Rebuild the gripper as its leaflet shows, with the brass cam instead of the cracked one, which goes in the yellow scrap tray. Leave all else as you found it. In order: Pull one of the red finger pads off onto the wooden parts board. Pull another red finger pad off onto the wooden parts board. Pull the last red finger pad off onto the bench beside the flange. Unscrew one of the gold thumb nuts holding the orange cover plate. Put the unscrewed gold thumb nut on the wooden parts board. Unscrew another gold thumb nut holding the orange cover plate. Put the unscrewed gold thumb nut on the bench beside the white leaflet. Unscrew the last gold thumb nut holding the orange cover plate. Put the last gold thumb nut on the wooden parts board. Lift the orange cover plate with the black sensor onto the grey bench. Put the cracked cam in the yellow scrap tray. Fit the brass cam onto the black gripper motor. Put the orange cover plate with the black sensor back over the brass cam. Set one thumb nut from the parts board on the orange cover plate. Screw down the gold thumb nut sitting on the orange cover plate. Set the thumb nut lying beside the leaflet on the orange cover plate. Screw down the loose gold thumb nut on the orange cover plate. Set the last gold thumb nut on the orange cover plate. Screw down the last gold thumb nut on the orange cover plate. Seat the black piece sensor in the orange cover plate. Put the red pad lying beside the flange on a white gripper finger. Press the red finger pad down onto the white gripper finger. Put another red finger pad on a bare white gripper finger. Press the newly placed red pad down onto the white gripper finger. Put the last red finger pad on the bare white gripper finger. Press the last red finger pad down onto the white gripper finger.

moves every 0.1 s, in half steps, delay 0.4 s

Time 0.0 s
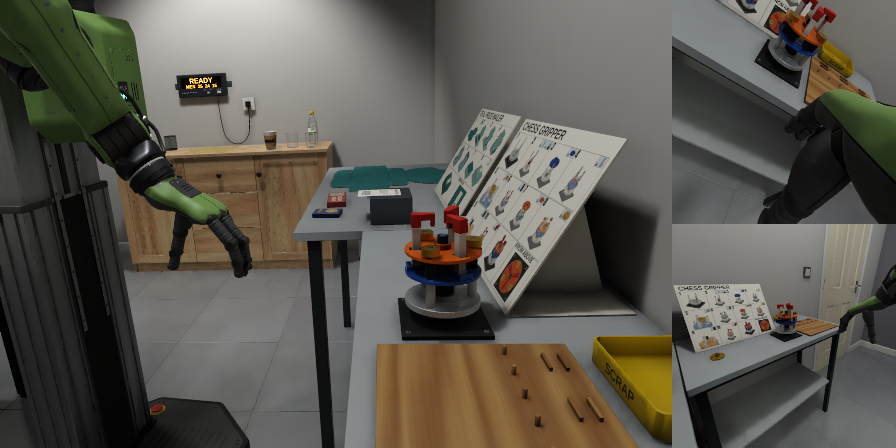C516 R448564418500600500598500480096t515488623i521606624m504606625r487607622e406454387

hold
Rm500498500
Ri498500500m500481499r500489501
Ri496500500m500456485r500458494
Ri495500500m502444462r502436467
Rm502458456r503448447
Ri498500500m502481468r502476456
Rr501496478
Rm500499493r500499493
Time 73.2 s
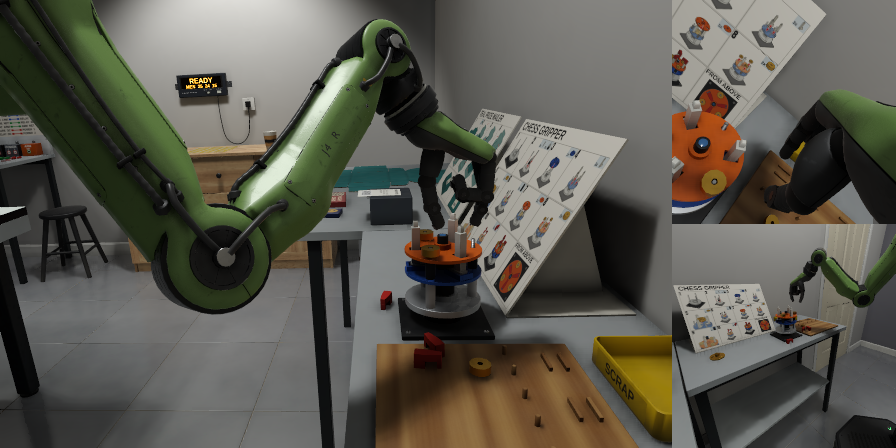C516 R536543397501600500599499512019t515523625i515571626m507543574r490541566e470538351

R489494561494466498500
R490508555494468498500
R490532547496474498500
R491554539500484500500
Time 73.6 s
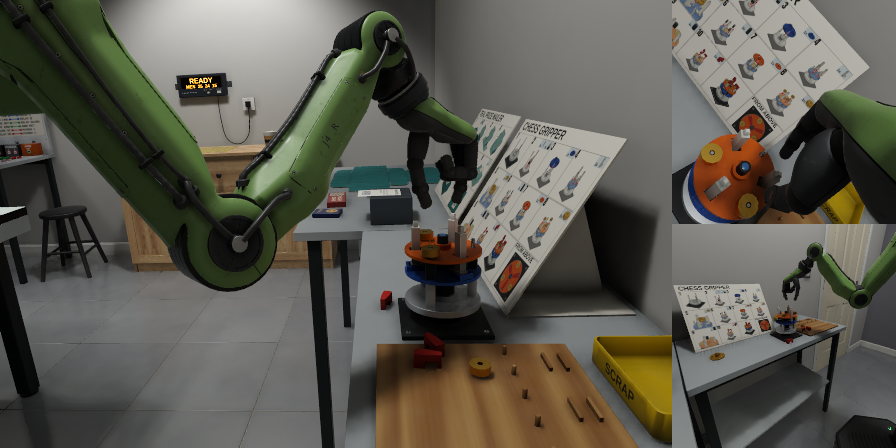C516 R534539411502600497593499537019t515523625i515571626m507543574r490541566e469537364

R494558524502492500500
R497548512
R498530504
hold
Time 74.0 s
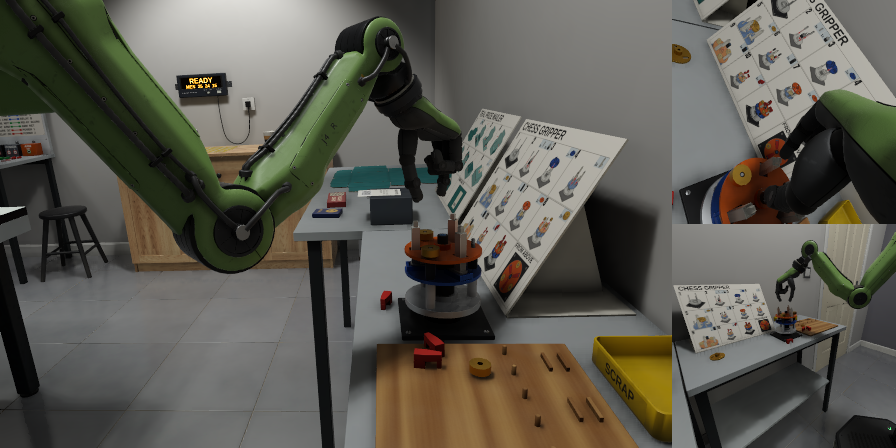C516 R532541422505600494582500558019t515523625i515571626m507543574r490541566e467537373

hold
hold
R500510500
R500518500
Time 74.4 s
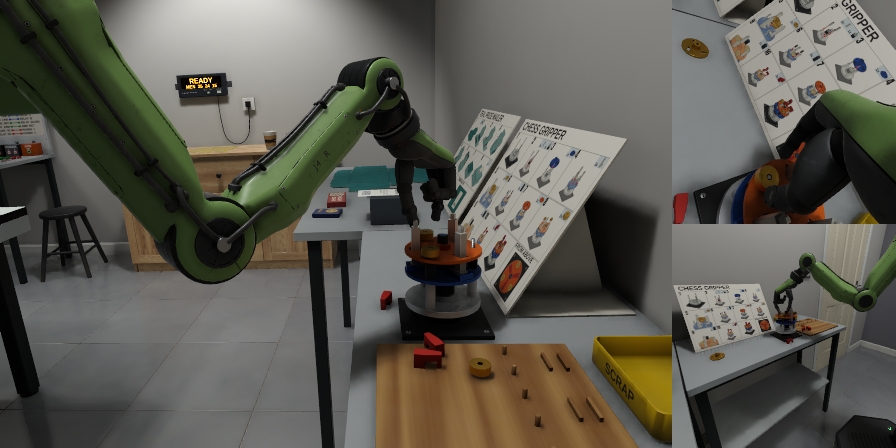C516 R531551426505600495580500561019t515523625i515571626m507543574r490541566e462539373

R500522500
R500518500500500500500
R500514500
R500510500
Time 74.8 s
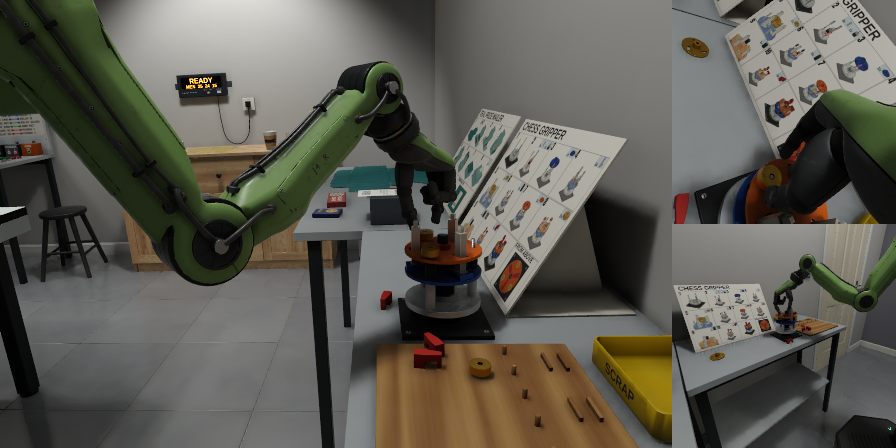C516 R531553426505600495580500561019t515523625i515571626m507543574r490541566e461539373

hold
hold
hold
Rt500506500i500494500
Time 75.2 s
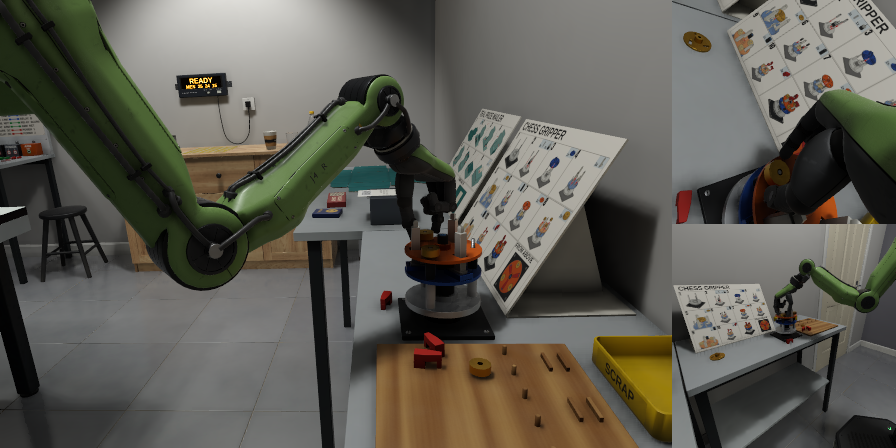C516 R532556426505600495580500561019t515523625i515571626m507543574r490541566e460540372

hold
Ri500494500
Rt501500500i500493500
Rt501506498i501493498
Rt502519494i503481493m500500498r500500498
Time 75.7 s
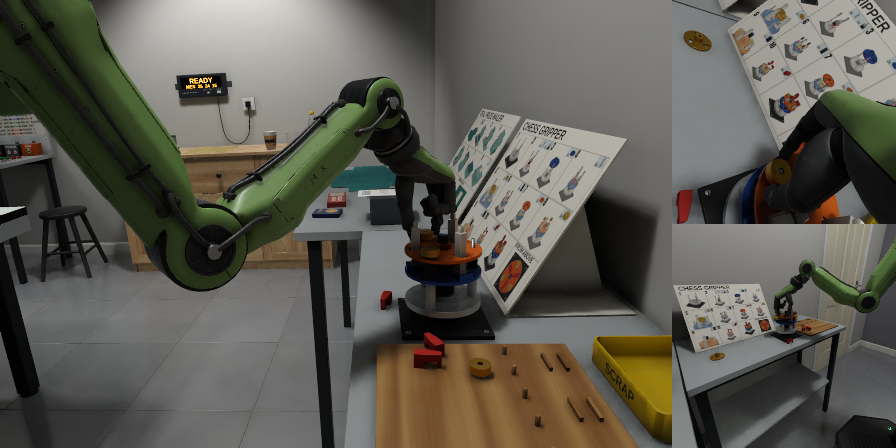C516 R531557426505600495580499561015t515526625i515568626m507543574r490541566e460540372

Rt503531488i505471487m500500497r500500497
Rt503534486i506468485
Rm500500497r500500497
Rm500500497r500500497
Rm500500497
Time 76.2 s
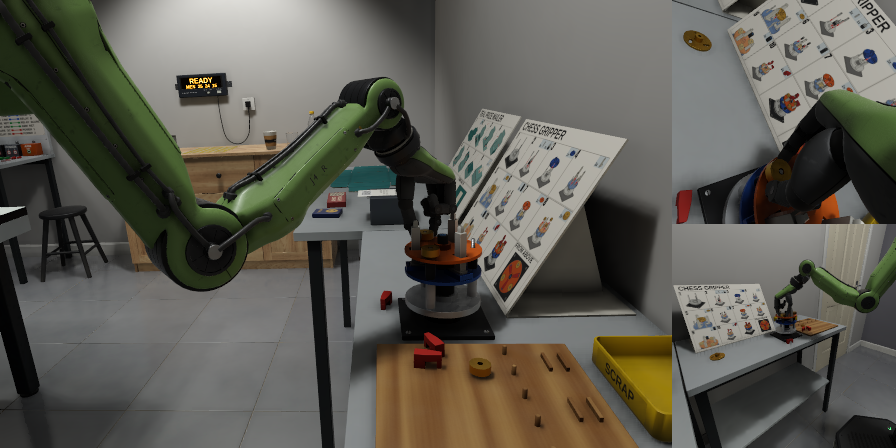C516 R532557426505600495580500561010t515528624i515564625m507544573r490541565e460540372

Rm500500497r500500497
R500500500496494498500
R498500502493484491500t505532486m500500497r500501497
R498500502489476487500
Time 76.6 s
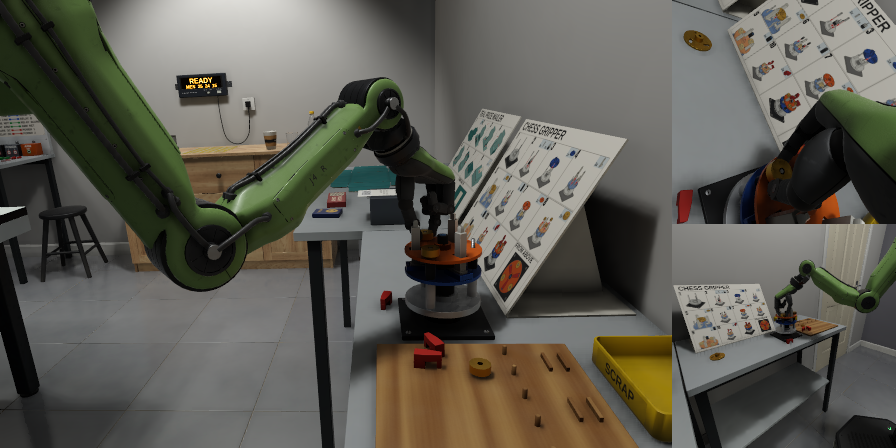C516 R531557426505600495580500561008t514530624i515563625m507544569r490541561e460540372

R496500502487472485500m500500497r500501498
R496500502487472485500
R496500502487474487500
R496500502487474487500t504531487m499501498r499501499
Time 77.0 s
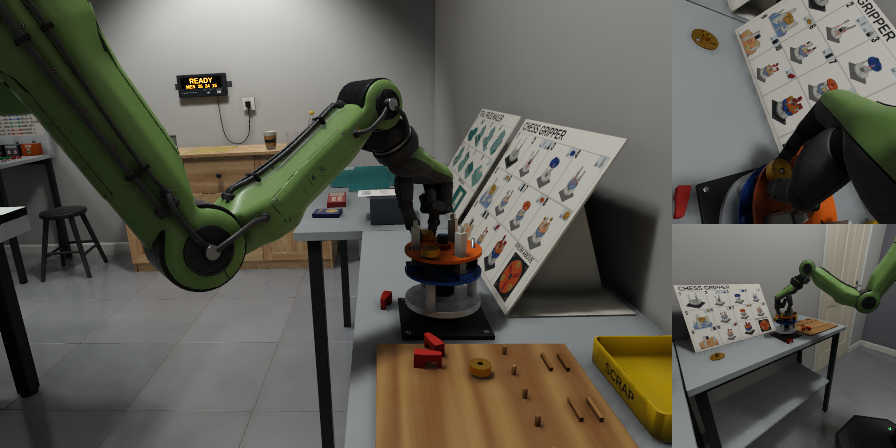C516 R531557426509599492575499566008t514530624i515563625m507544566r490541558e459540372

R496500502487474485500
R496500502491480487500
hold
hold
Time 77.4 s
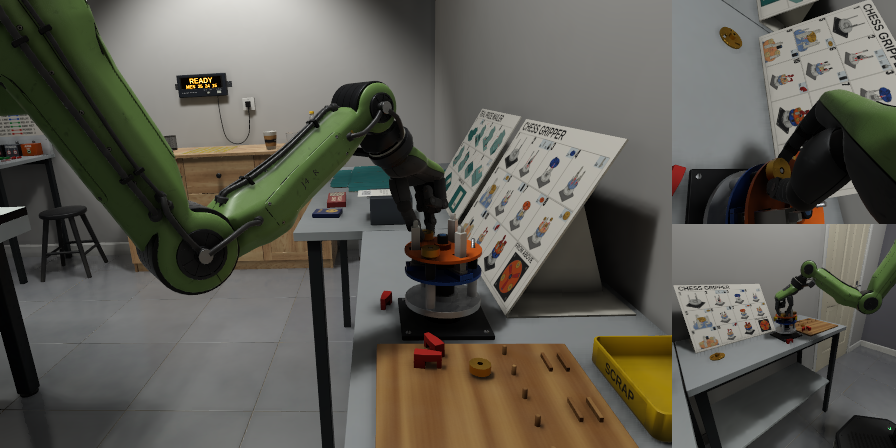C516 R531557426523596485558499581008t515530624i515563625m507544563r490542556e457541372

hold
R500502500t501517495i503483494
Rt501500500i500499500
R500500500t500499500i500502500
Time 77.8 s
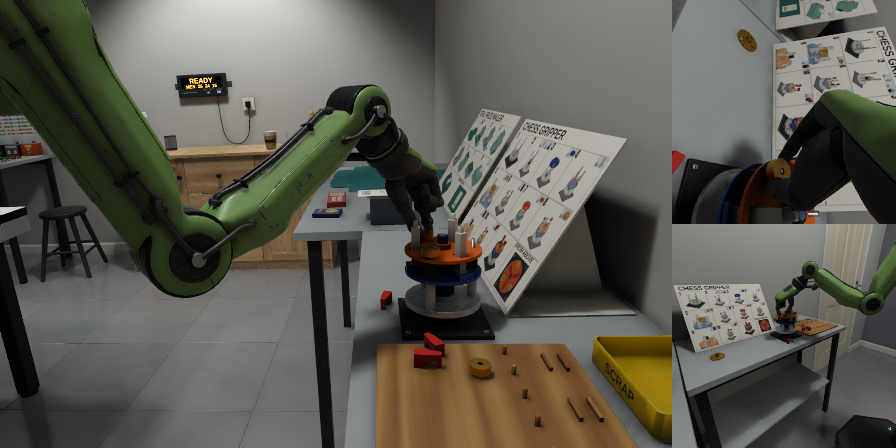C516 R531557426529594483551500586009t515530624i515563625m506545562r489543556e455542372

R500496500t500498500i500503500
R500482500t500497500i500503500
R500468500t500492500i500507500m500500502r500499502
R500462500t500484500i500515500m500499507r501498506
R500462500t500480500i500520500m500499509r501498508
R498466498498500504500m500499508r501498506
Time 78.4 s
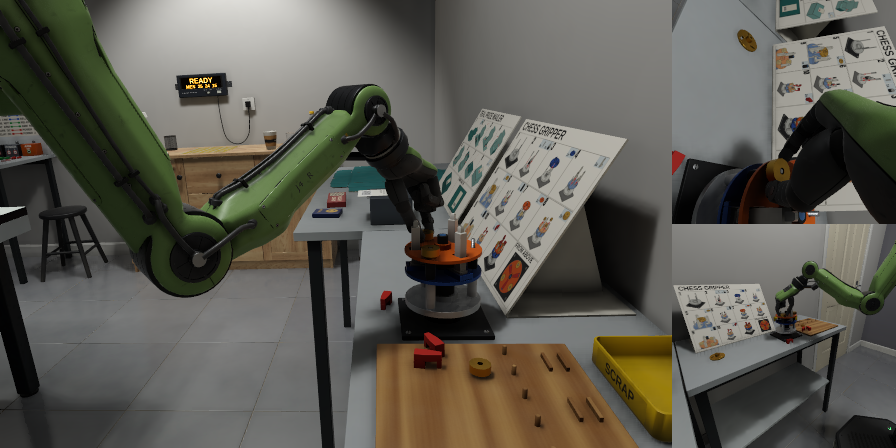C516 R531556426529594483551500586013t515527624i515566625m506545562r489543556e455542372

R496474496495504510500t500489500m500500505r500499504
R497484492492508519500t499491500m500500503r500500503
R495496490488512525500
R495504490488512525500t499500500m500500501
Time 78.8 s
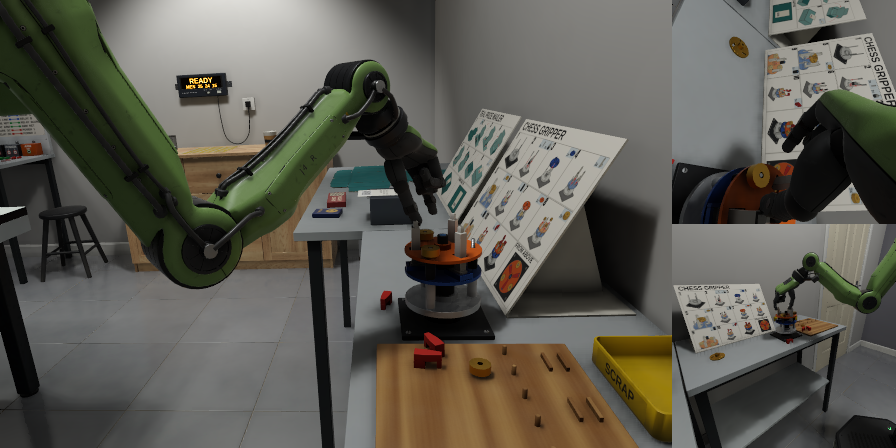C516 R531548426529594483551500586036t516512624i515584626m506544570r490541562e458540374

R495510492490510521500t500502500
R496520496493506514500
R498530498
R498536498t500501500
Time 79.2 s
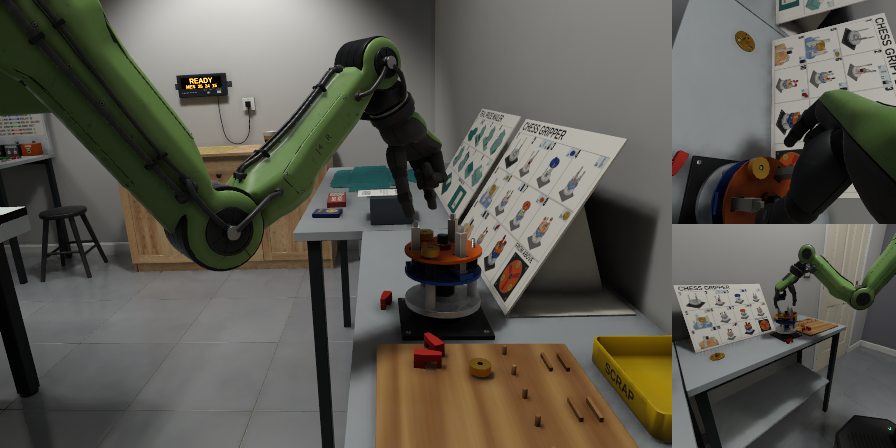C516 R529546424514596476555513582048t515502624i515588625m506543574r490540566e464537377

R498532500
R500520500
hold
hold
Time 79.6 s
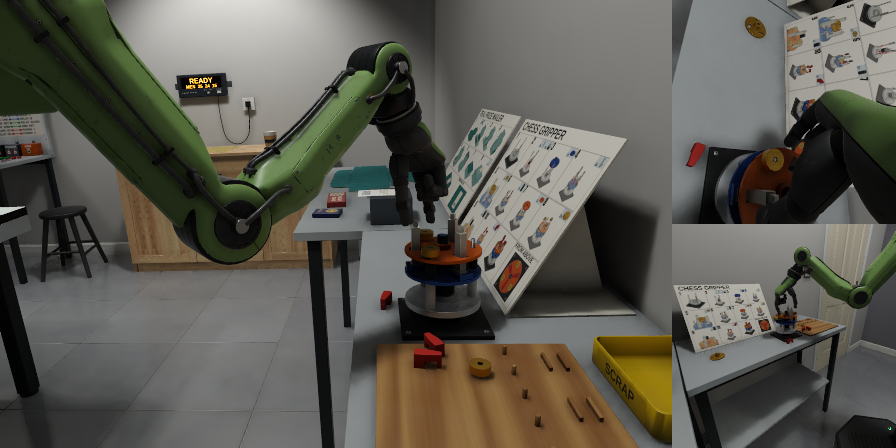C516 R528551423505596471557521580046t515504624i515588625m506543574r490540566e466536378

hold
R484500499500496500500
R472500496500494500500
R469500490
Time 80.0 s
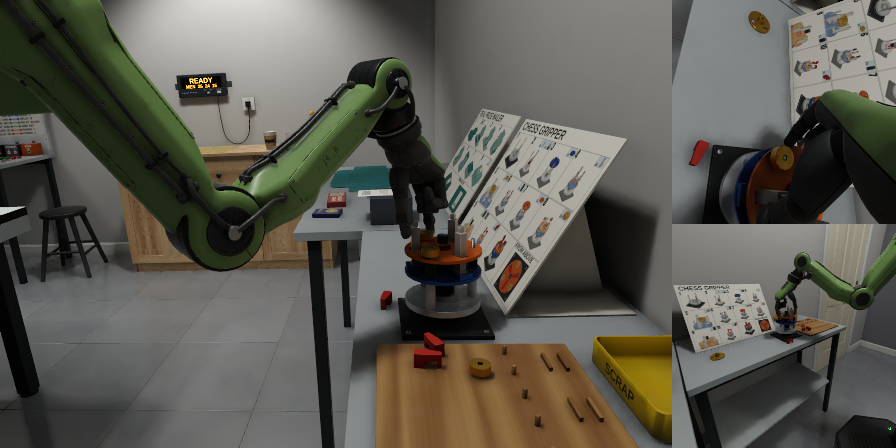C516 R528555423506596471557521580046t515505624i515588625m506543574r490540566e464537377

R475498482500500500500
R484500477500506500500i500498500
R494500473500510500500
R504500472500512500500i498495500
